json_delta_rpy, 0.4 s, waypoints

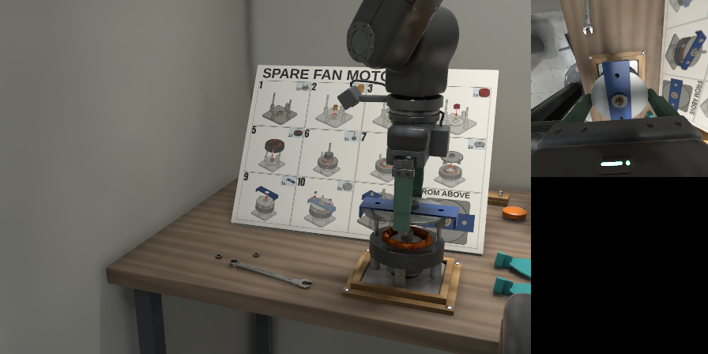R 305 256 111, 0 0 -100, 100 1 0, 99. Base. Camera -423 157 383, 88 37 -30, 38 -92 -2

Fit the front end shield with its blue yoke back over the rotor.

{"arm": {"position": {"x": 0.2, "y": 0.2, "z": -9.3}, "grip": 0.81}}
